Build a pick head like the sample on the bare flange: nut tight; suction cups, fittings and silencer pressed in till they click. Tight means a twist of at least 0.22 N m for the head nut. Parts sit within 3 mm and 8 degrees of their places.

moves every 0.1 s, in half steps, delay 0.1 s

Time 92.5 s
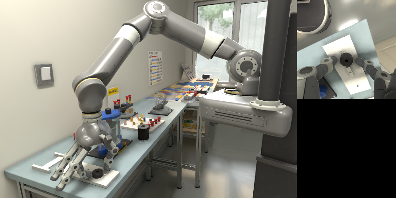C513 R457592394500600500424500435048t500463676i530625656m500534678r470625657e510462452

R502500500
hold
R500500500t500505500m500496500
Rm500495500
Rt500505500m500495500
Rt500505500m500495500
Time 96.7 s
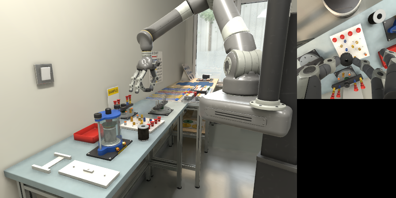C513 R500544524500600499421499439029t500472675i530594676m500525678r470595676e584434493

R537534613
R538536609
R538538609502502500500e508548548
R536542608e506554549
R534546608502502499500e500558548
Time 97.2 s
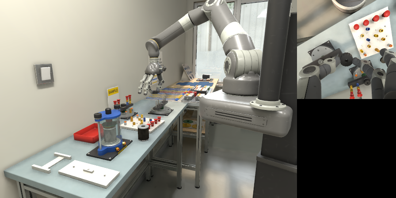C513 R511554555500600499420499440029t500472675i530594676m500525678r470595676e587446506

R533550604
R533554597502502500500
R527554581
R519550561
R509540535
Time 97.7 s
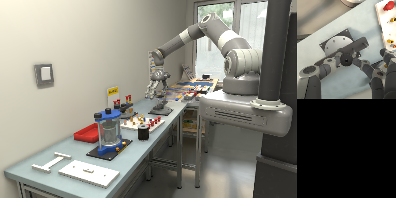C513 R520566580500600499419499441029t500472675i530594676m500525678r470595676e586463518

R504528517
R500514506
hold
hold
hold
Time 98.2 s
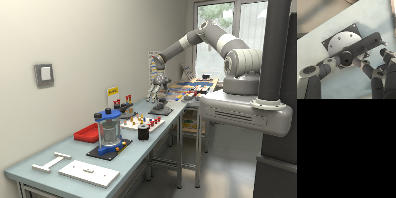C513 R522575588500600500419500441029t500472675i530594676m500525678r470595676e585469521

hold
hold
R498504500496500501500
R498510501491500502500
R500514502493500502500
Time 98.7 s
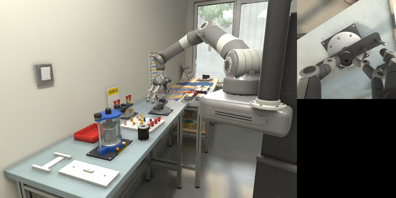C513 R522575587499600498419498441029t500472675i530594676m500525678r470595676e585469521

R501514502
hold
hold
hold
R500500500500514500500
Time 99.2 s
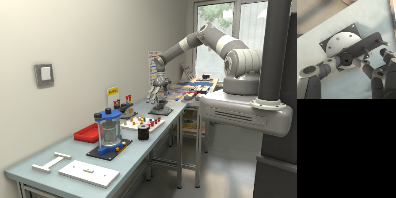C513 R522577588499600496419496441029t500472675i530594676m500525678r470595676e584472522

R500500500500532500500
R500500500500558500500e502496499
R500500500500582500500
R500502500500594500500e477472484
R500500500500596500500e464464478
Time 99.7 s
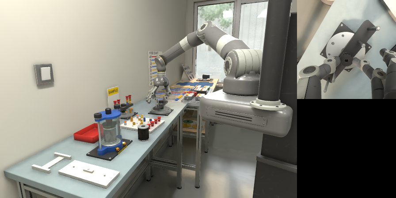C513 R522577588497600497402496480029t500472675i530594676m500525678r470595676e584471522

R500500498500598500500
R500500498500598502500
R500500498500596502500
R500500498500594500500
R500500498500596500500
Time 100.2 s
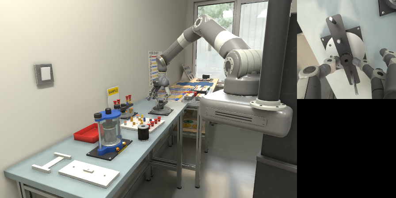C513 R522577588495600501432496573029t500472675i530594676m500525678r470595676e578463517

R500500498500596500500
R500500498500570500500
R498500500500530500500
hold
hold
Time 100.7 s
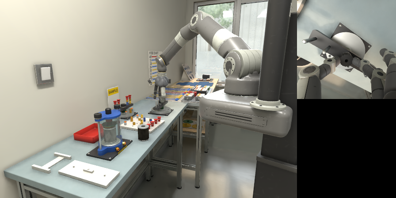C513 R522577587496600503485496599029t500472675i530594676m500525678r470595676e572459514

Rt500510497m500485495
R500500500500498500500t500503499m500496499
R500500500500494500500t500499500m500501500
R498502500500486500500t500498500m500502500
R498502500499458496500t500497500m500503500
R498502501498430493500t500497500e508522517
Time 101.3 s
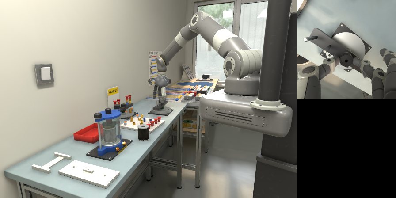C513 R522577587496600503479496598033t500470676i530594676m500527678r470595676e573460514

R498502501498418493500i500504498m500503500r500504498
R500500500497416495500t500499500i500513494m500502500r500513493
R500500500499416498500i500520489r500520489
R497500497500422500500r500520488
R492500482500452500500i500515490r500516489
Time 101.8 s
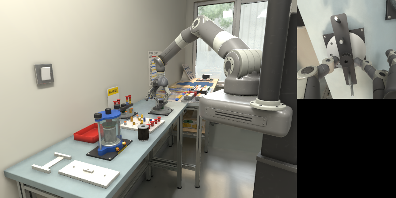C513 R522578587500600500414500551039t500468676i530609668m500530678r470611668e575464517

R491500469500484500500i500511492r500510492
R508500469i500508493
R528500480i500504496r500503497
R521500499i500503497
R502498517
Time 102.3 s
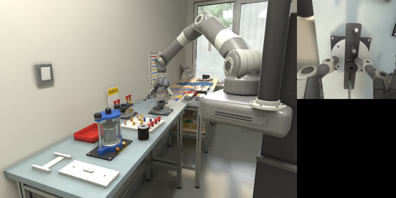C513 R524578581500600500408499538043t500468676i530623658m500533679r470623658e578460515

R499500527
R505500530m500496499
R513500528
R518500525m500495499
R524500521m500494498
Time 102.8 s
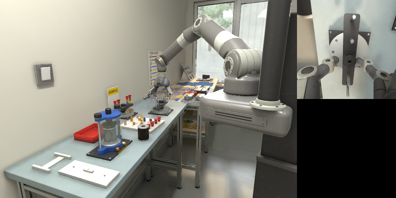C513 R524578587500600500408500538043t500468676i530624657m500534679r470624657e577463517

R521500516m500493498
R482500522m500492498
R445502529m500491498
R453502513m500498500e473528508
R489502487m500502501
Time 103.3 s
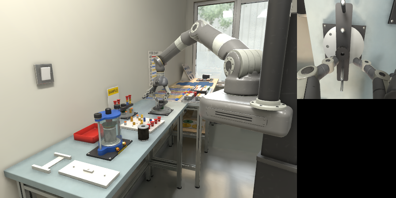C513 R521578593499600500408500539037t500468676i530624657m500528677r470624657e574469519

R500498469m500503501
R492500465m500503501
R483500469500500500500t500503500
R478500472t500505499
R472498480t500506499
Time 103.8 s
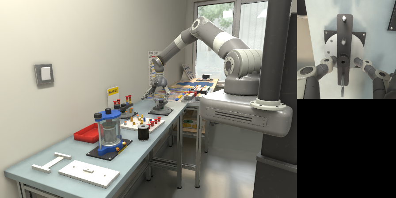C513 R519578587500600500408500538044t500463677i530624657m500530678r470624657e575466518

R477498486t500507499
R518498480t500508499
R557500478t500508498
R550498492t500503499
R512498511t500499500
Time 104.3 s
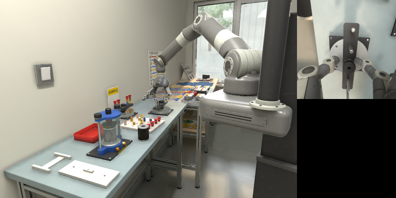C513 R524578581500600500408500538040t500470675i530624657m500533679r470624657e577461515

R497502526t500497501m500496499
R505500530m500496499
R514500526m500496499
R517500523t500499500m500495499
R522500518m500493499
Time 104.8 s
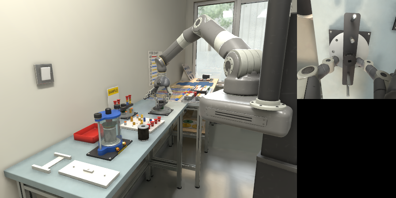C513 R524578587500600500408500538044t500468676i530624657m500535679r470624657e577464517

R519500515
R482500522m500491498
R445502529m500491498
R454502511m500498499
R489502485m500503501
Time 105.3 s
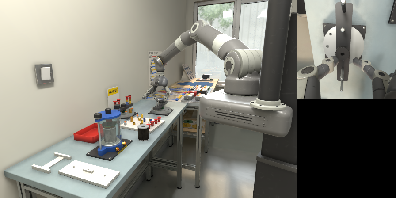C513 R520578594500600500408500538038t500466676i530624657m500527677r470624657e574469519

R500498469e516480494
R492498465m500503501e512478493
R483500469t500504499
R478500472
R472498478t500506499
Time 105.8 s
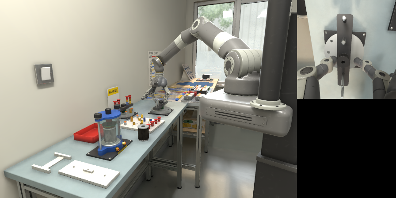C513 R520578588500600500408500538043t500464677i530624657m500530678r470624657e575466518

R477498486t500507499
R517498482t500508498
R557500478t500508498
R548498490t500503499
R512498511t500498501
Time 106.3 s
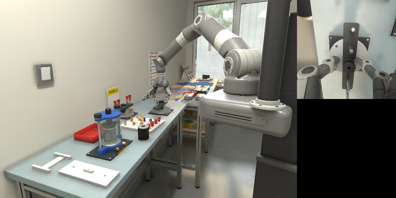C513 R524578582500600500408500538039t500470675i530624657m500533679r470624657e577461516

R497502526t500497501m500496499
R505502530m500496499
R514500526m500496499
R517498523m500495499
R522500518m500493498
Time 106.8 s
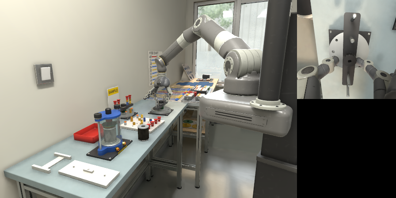C513 R524578588500600500408500538043t500468676i530624657m500534679r470624657e578464517

R519500513
R482500522m500492498
R443500529m500492498
R452502510m500498500
R489502485m500502501
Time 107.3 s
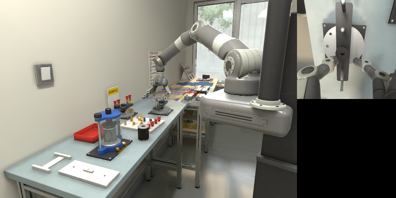C513 R521578593500600500408500539037t500468676i530624657m500528677r470624657e574469520

R500498469m500503501
R494500466m500503501
R483500469t500503499e506484491
R476500471t500505499
R472498478
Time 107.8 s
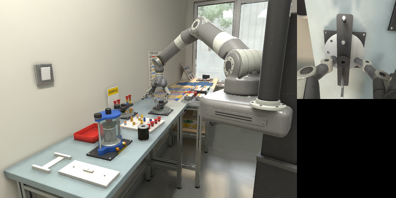C513 R519578587500600500408500539044t500463677i530624657m500530678r470624657e574466518

R471498486t500507499
R479498495t500508498
Rt500509498
Rt500509498
Rt500509498
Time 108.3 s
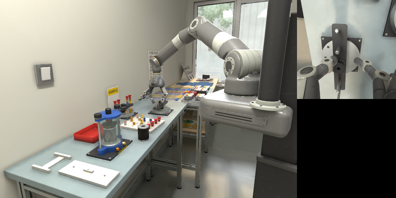C513 R515578584500600500408501539043t500464676i530624657m500530678r470624657e572465517

R503498503t500510498
R535498491
R565498482
R550498492t500504499
R512498511t500496501
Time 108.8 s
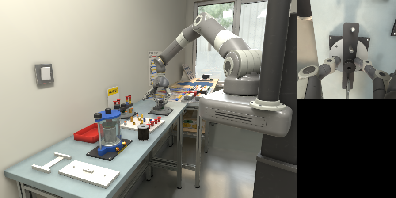C513 R522578582500600500408500539035t500473675i530624657m500530678r470624657e577461515

R499502527t500494501m500496499
R505500530m500496499
R512500524m500496499
R517500523m500494499
R522500518
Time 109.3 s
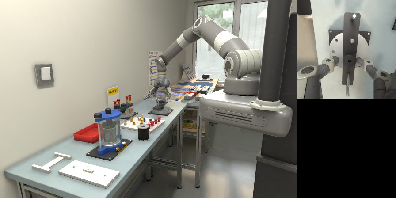C513 R524578587500600500408500538043t500468675i530624657m500534679r470624657e577464517

R521500514m500492498
R482500520
R443500529m500492498
R452502510m500498500
R489502485m500502501
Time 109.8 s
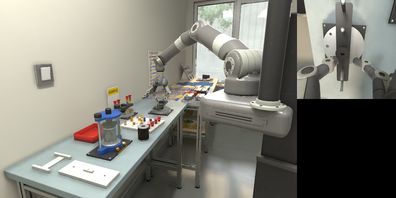C513 R521578593500600500408500539036t500468675i530624657m500527677r470624657e574470519

R500498469m500503501
R494500466t500503500m500503501e514478493
R483500469
R478500472t500505500
R471500478
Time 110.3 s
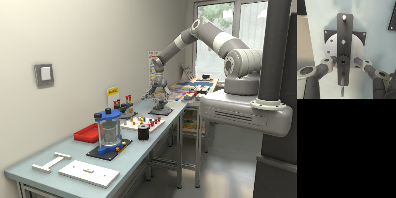C513 R520578588500600500408500538043t500464676i530624657m500530678r470624657e575466518

R475500483t500507499
R518498480
R557498478t500508498
R548498490t500503499
R512500511t500499500
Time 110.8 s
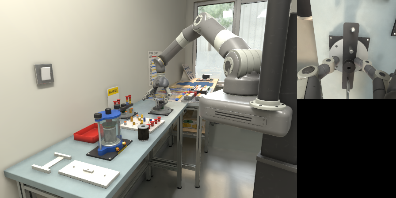C513 R524578582500600500408500538040t500470676i530624657m500532679r470624657e577461516

R499502527
R505500530t500498500m500496499
R514500524t500498500
R517500521m500495498
R522500518m500493498
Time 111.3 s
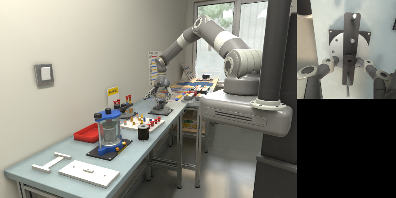C513 R525578587500600500408500538044t500468676i530624657m500535679r470624657e578464517

R519500515m500492498
R482500522m500491498
R443500529
R454502511m500498500
R489502485m500503501
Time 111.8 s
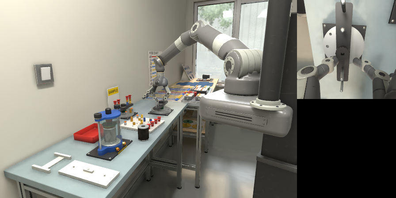C513 R520578594500600500408500538038t500465676i530624657m500527677r470624657e574470520

R500498469t500503500
R492500465
R483500469t500504500
R478500472t500505499e501490494
R472500478t500506499
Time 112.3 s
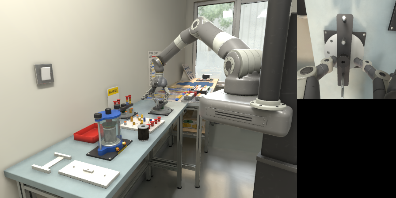C513 R519578587500600500408500539043t500463677i530624657m500530678r470624657e574466518

R477500486t500507498
R516498479t500508498
R556498475t500508498
R550498490t500503499
R513500514t500499500
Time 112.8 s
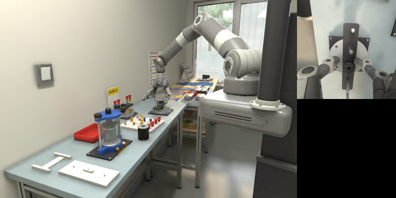C513 R524578581500600500408500538039t500470675i530624657m500532678r470624657e577461516

R497502528t500497501
R505500530
R514500524m500496500
R517500521m500495499
R522500518
